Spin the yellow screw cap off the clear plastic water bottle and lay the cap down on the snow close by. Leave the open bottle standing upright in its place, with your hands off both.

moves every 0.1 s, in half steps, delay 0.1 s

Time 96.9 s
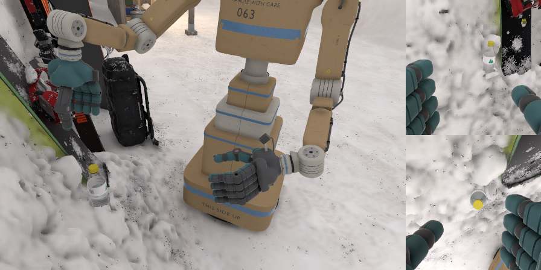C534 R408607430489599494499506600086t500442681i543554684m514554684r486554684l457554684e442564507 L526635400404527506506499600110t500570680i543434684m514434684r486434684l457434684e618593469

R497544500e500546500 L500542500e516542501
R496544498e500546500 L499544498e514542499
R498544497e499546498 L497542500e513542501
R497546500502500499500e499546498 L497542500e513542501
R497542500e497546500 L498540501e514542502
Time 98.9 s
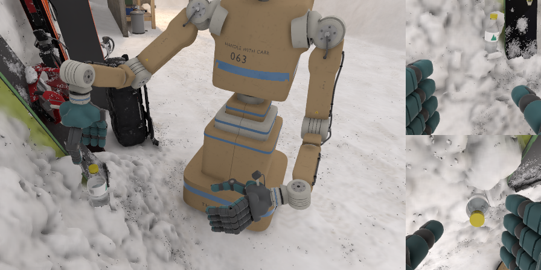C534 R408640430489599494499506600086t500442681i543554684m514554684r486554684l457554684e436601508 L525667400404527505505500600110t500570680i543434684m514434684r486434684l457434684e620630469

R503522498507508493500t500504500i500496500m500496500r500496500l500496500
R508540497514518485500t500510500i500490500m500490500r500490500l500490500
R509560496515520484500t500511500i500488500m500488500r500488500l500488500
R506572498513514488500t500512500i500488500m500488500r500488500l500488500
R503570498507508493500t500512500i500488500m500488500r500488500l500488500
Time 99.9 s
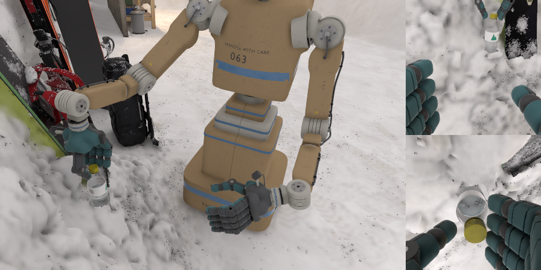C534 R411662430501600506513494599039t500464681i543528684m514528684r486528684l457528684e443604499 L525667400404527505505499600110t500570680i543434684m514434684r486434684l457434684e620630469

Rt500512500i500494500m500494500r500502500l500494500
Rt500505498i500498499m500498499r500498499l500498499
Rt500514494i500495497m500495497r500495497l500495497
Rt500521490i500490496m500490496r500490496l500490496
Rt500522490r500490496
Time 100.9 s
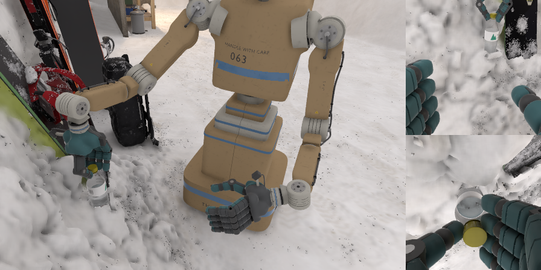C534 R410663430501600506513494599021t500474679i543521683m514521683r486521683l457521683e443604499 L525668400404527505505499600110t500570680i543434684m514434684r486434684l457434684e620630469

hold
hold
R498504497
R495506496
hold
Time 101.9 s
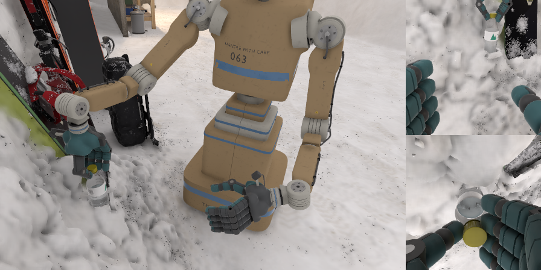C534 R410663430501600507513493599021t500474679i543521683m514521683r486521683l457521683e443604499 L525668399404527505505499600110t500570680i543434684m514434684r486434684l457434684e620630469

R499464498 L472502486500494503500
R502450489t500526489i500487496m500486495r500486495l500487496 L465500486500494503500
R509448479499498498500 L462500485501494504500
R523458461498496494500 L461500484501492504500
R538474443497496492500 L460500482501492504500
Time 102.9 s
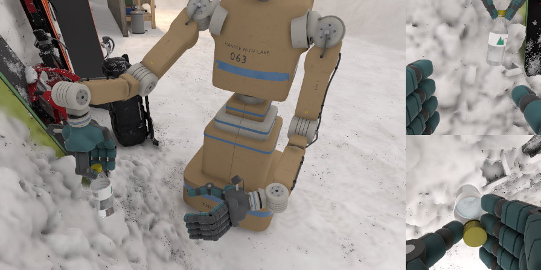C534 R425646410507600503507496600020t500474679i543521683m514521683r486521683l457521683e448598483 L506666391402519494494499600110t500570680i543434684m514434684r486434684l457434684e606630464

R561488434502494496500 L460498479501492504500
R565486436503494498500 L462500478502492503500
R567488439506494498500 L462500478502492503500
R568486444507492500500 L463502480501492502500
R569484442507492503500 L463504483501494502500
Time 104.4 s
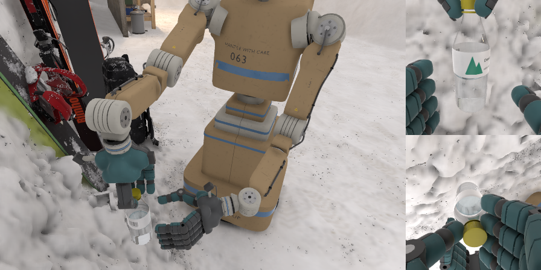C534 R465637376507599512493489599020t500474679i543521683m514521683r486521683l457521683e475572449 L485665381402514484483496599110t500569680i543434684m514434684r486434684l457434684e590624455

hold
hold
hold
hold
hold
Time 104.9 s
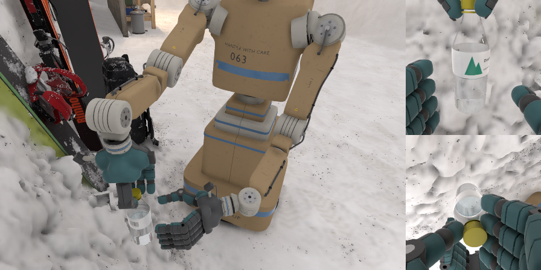C534 R465637376507599512494489599020t500474679i543521683m514521683r486521683l457521683e475573449 L485666381402514484483496599110t500569680i543434684m514434684r486434684l457434684e590624455

hold
hold
hold
Rr500485494
hold
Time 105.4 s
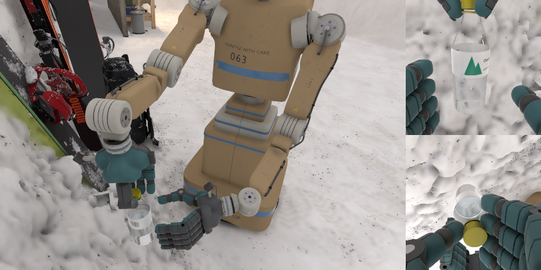C534 R465637376507599512494489599020t500474679i543521683m514521683r486521683l457521683e475573449 L485666381402514484483496599110t500569680i543434684m514434684r486434684l457434684e590624455

hold
hold
hold
hold
hold
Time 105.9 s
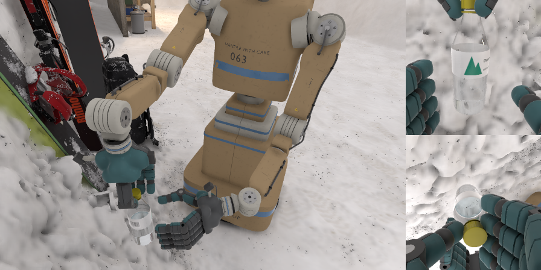C534 R465637376507599512494489599020t500474679i543521683m514521683r486521683l457521683e475573449 L485666381402514484483496599110t500569680i543434684m514434684r486434684l457434684e590624455

hold
L481506494499500498500t500496500i500504500m500504500r500504500l500504500
L463510487496500498500t500490500i500505500m500505500r500505500l500505500
L449510485t500495500i500505500m500505500r500505500l500505500
L449512485497500500500t500495500i500505500m500505500r500505500l500505500
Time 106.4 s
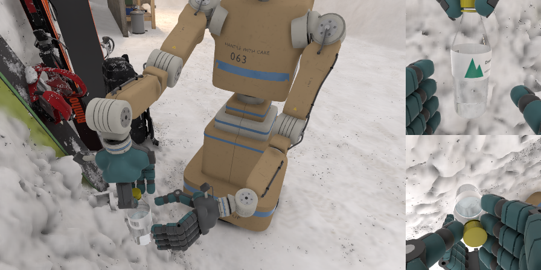C534 R465637376507599512494489599020t500474679i543521683m514521683r486521683l457521683e475573449 L481666380402515484483498599104t500567680i543437683m514437683r486437683l457437683e587622452

L453512487t500495500i500505500m500505500r500505500l500505500
L461512491t500496500i500501500m500501500r500501500l500501500
L475508493499500498500t500487500i500505500m500505500r500505500l500505500
Lt500498500i500501500m500501500r500501500l500501500
Lt500491500i500505500m500505500r500505500l500505500
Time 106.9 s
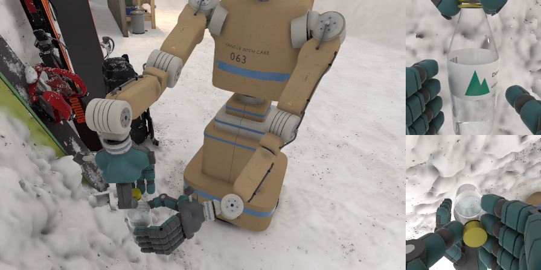C534 R465637376507599512494489599020t500474679i543521683m514521683r486521683l457521683e475573449 L470668377402514484484499599092t500559680i543442683m514442683r486442683l457442683e576613441

Lt500503500i500501500m500501500r500501500l500501500
hold
L497506500t500497500i500503500m500503500r500503500l500503500
Lt500490500i500508500m500508500r500508500l500508500
L494506499t500488500i500512500m500512500r500512500l500512500
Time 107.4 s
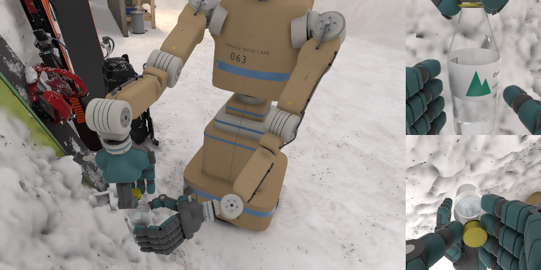C534 R465637376507599512494489599020t500474679i543521683m514521683r486521683l457521683e475573449 L470668377402514484484500599086t500557681i543445684m514445684r486445684l457445684e576613441

Lt500488500i500512500m500512500r500512500l500512500
Lt500488500i500512500m500512500r500512500l500512500
Lt500499500i500500499m500500499r500500499l500500499
L499504498t500490498i500502499m500502499r500502499l500502499
Rt500525490 Lt500479495i500507499m500507499r500507499l500507499
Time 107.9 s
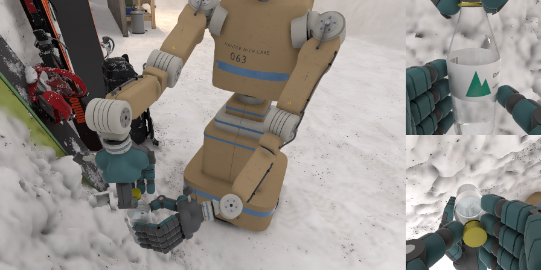C534 R465637377507599512494488599020t500474679i543521683m514521683r486521683l457521683e475573449 L470668377402514484484499599063t500546681i543458684m514458684r486458684l457458684e576613441

Lt500471492i500512498m500512498r500512498l500512498
L499506498500498500500
Lt500472493i500515498m500515498r500515498l500515498
R497502500500498500500 L498504497t500474493
L498504497
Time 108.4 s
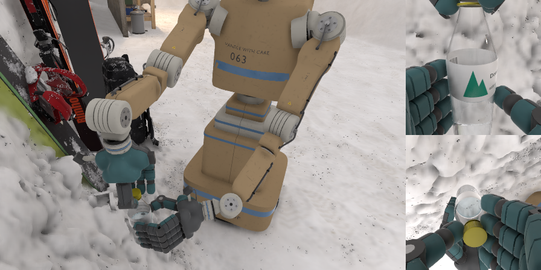C534 R465637376507599512494489599020t500474679i543521683m514521683r486521683l457521683e475573449 L470668378403515483483500598057t500541679i543458683m514458683r486458683l457458683e576614442

hold
R499504498502496499500
R499502498500482500500
R499502498497466500500
R499502498496454498500
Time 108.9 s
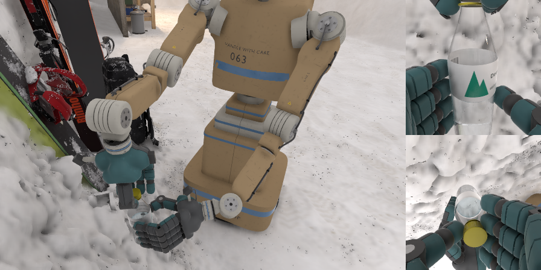C534 R465637376506599512488489599020t500474679i543521683m514521683r486521683l457521683e475573449 L470668377403515483482500598055t500541679i543460683m514460683r486460683l457460683e576614442

R499502498496446498500
R497502500497438500500
R497502500497432500500
R500502500494414499500
R498502501493398497500
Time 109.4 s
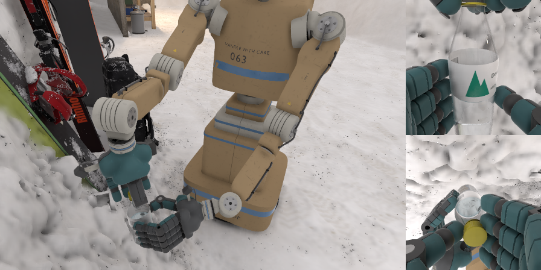C534 R465637376502599511441492580020t500474679i543520683m514520683r486520683l457520683e476576450 L470668377403515481481500598055t500542680i543460683m514460683r486460683l457460683e576614443

R498502501493390497500
R497500500492390499500
R497502500492390499500
R497502500493392497500
R497502500493394497500
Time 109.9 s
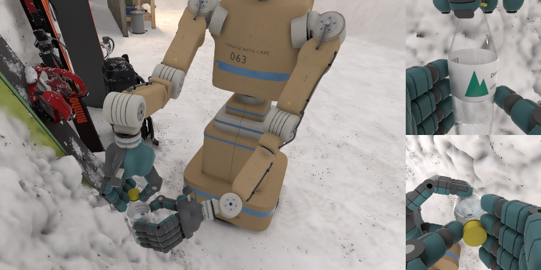C534 R465637377497600501400497493020t500474679i543520683m514520683r486520683l457520683e477587456 L470668377403515483482500598055t500541679i543460684m514460684r486460684l457460684e576613442

R497500500493392497500m500486494r500484493
R497502500493392497500
R496502498492394499500
R494502499492392499500
R496502498493394497500
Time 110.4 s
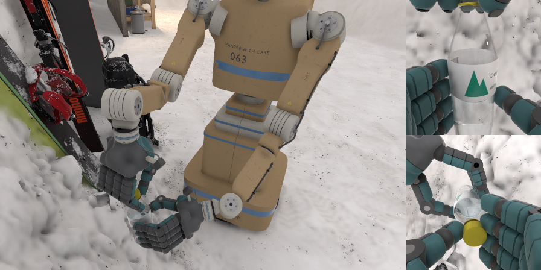C534 R465637377503600494454495411020t500474679i543520683m514520683r486520683l457520683e474592460 L470668377403515483483499598055t500541679i543460684m514460684r486460684l457460684e576613442

R496502498493394497500
R496502498493392497500
R498502497493394497500
R498502497492392499500
R496502495492392499500
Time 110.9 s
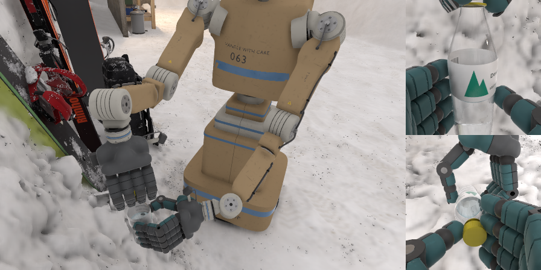C534 R465637377513599494551489415020t500474679i543520683m514520683r486520683l457520683e470589459 L470668377403515483483499598055t500541679i543460684m514460684r486460684l457460684e576613442

R496502495493392497500
R498502497493394497500
R498502497490392497500
R498502497492392499500
R498502497492392499500
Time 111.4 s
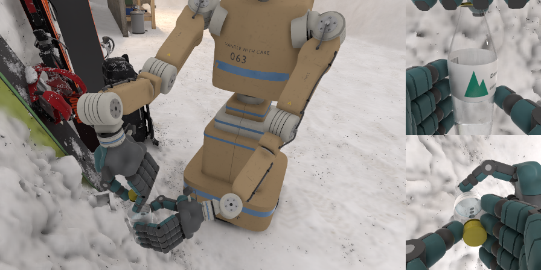C534 R465637377518598502598482501020t500474679i543520683m514520683r486520683l457520683e470580455 L470668377403515483483499598055t500541679i543460684m514460684r486460684l457460684e576613442

R500502497492392499500
R500502497492396499500
R500504497494410499500
R498504497494432499500
R498500497497458500500
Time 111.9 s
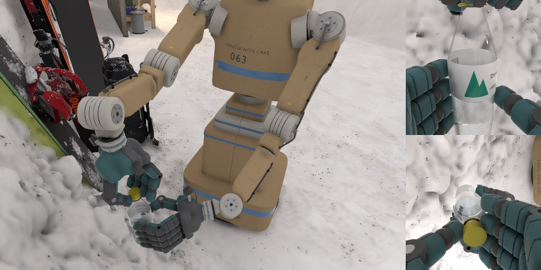C534 R465636377513599511554484583020t500474679i543520683m514520683r486520683l457520683e473572450 L470668378403514483483499599055t500541679i543460684m514460684r486460684l457460684e576613442

R497498500500478500500
R499494498
R498494497
R498496497
hold
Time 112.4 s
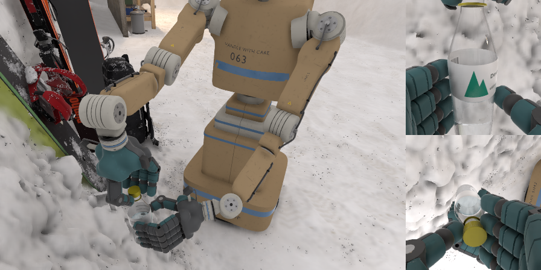C534 R465634376511599512534485593020t500474679i543520683m514520683r486520683l457520683e473570449 L470668377403514483483499599055t500541679i543460684m514460684r486460684l457460684e576613442

R497504500
hold
R497502500t500522492i500489496m500487495r500485494l500489496
R497486500t500517495i500491497m500489496r500487495l500491497
R492476503t500512497i500493498m500491497r500489496l500493498
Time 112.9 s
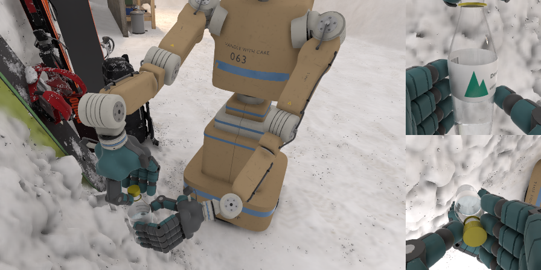C534 R465634376511599512535485593020t500474680i543520683m514520683r486520683l457520683e473571449 L470668377403514483483499599055t500541679i543460684m514460684r486460684l457460684e576613442

R474502526503508498500t500511497i500494498m500493497r500491496l500495498
R455546557509518496500t500510497i500496498
R446578576511522495500t500509498i500496499m500494498r500492497l500496499
R451588582512522496500t500509497i500497499m500495498r500493497l500497499
R456590586512522499500r500494497
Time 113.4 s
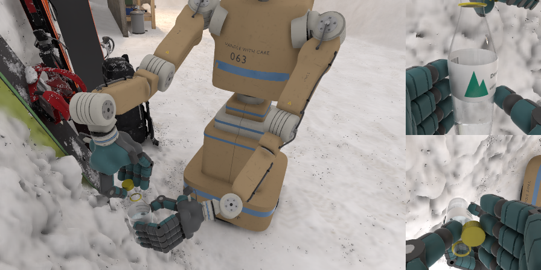C534 R457639387514598515544480588022t500472681i543520683m514520683r486520683l457520683e467581456 L470668377403515483483499599055t500541679i543460684m514460684r486460684l457460684e576613442

R462590584512524499500t500508497m500496498
R465592587514528499500
R468592585516534501500t500508498i500498500m500496499r500495498l500498500 Lt500475494i500512497m500512497r500512497l500513497
R471594583517542503500
R476598579518548504500
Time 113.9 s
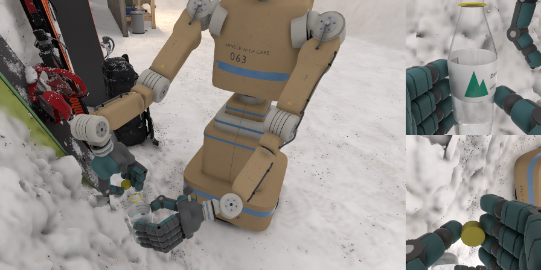C534 R447663411519596522565471570022t500472680i543520683m514520683r486520683l457520683e460599474 L470668377403515483483499599055t500541679i543460684m514460684r486460684l457460684e576613442

R476600572517552507500
R475600568515554511500
R472602567510554517500
R469606569505554521500
R466604572499552526500
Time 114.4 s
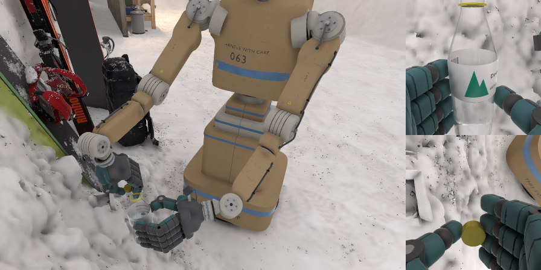C534 R440689432523594525592471525022t500472680i543520683m514520683r486520683l457520683e458609487 L470668377403515483483499599055t500541679i543460683m514460683r486460683l457460683e576613442

R462598574494548526500
R460596578488546528500
R460594581487546529500
R467594578486542528500
R474592566485536523500
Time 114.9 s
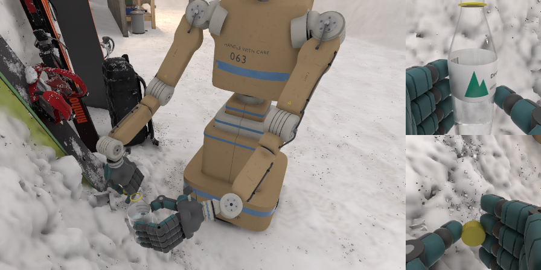C534 R430716454507599512598496479022t500472680i543520683m514520683r486520683l457520683e461621512 L470668378403514483483499599055t500541679i543460683m514460683r486460683l457460683e576613442

R485582541491522514500
R492568513
R496552495
R499544498
R499528498t500508497m500498499r500498499
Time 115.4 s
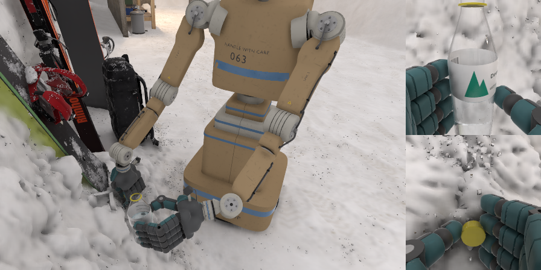C534 R426735464497600506592505462022t500472680i543520683m514520683r486520683l457520683e464623515 L470668377403515483483499599055t500541679i543460683m514460683r486460683l457460683e576613442

hold
hold
R499528498498500501500
hold
hold
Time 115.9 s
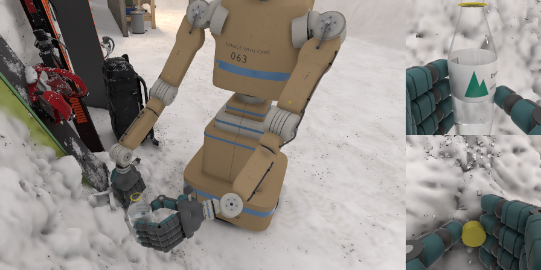C534 R426735464497600506592505462022t500472679i543520683m514520683r486520683l457520683e464623514 L470668378403515483483499599055t500541679i543460683m514460683r486460683l457460683e576613441

R498520497t500506499i500498500l500498500
R498510497500500500500t500502500i500499500m500499500r500499500l500499500
R498508497t500499500i500501500m500501500r500501500l500501500
Rt500499500i500501500m500501500r500501500l500501500
Rt500498500i500502500m500502500r500502500l500502500
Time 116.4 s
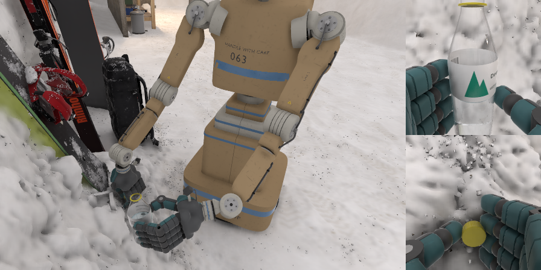C534 R426735464498600506592504462023t500472679i543521683m514521683r486521683l457521683e464623515 L470668377403515483483499599055t500541679i543460683m514460683r486460683l457460683e576613441

Rt500497500i500503500m500503500r500503500l500503500
Rt500493500i500507500m500508500r500508500l500508500
Rt500491500i500508500m500510500r500510500l500510500
Rt500490502i500507501m500511501l500509501
R499510498t500491502m500509501r500504501l500505501
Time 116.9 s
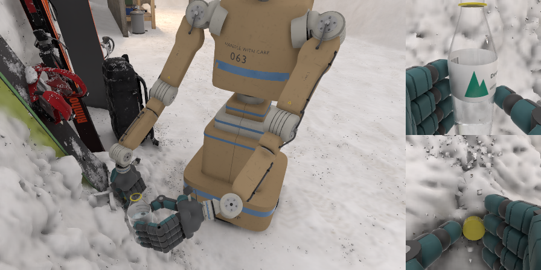C534 R426735464497600506592505462033t500468679i543527683m514527683r486527683l457527683e464623515 L470668377403514483483499599055t500541679i543460683m514460683r486460683l457460683e576613442

R499506498t500488502i500505501m500510501r500505501l500505501
R499484498t500481501i500510500m500517500r500510500l500510500
R497456490499498498500t500477500i500511500m500520499r500511500l500511500
R496432456498496497500t500489500i500507500m500510500r500507500l500507500
R494418423498494497500t500501500m500503500
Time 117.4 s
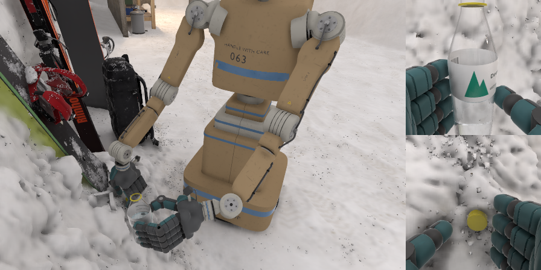C534 R426729463498600505592504462062t500453680i543540683m514540683r486540683l457540683e464624519 L470668378402514483483499599055t500541679i543460683m514460683r486460683l457460683e576613442

R493412401496492498500
R497416401498492497500t500506500m500499500
R499416400498492497500
R500410394493492497500 Lt500476495l500513496
R508394368489486498500t500509499
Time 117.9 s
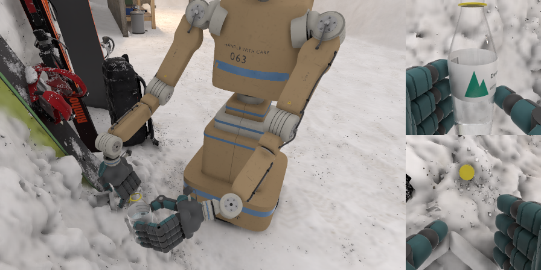C534 R424707443500600505594502465070t500447681i543543683m514543683r486543683l457543683e459619509 L470668378402515483483499599055t500541679i543460683m514460683r486460683l457460683e576613442

R518394361489482495500t500517499
R509410407498486497500t500508499 L499508496
R509404417496490498500t500503500 L494504502
R511398423496490498500 L494502502
R515396422496490498500
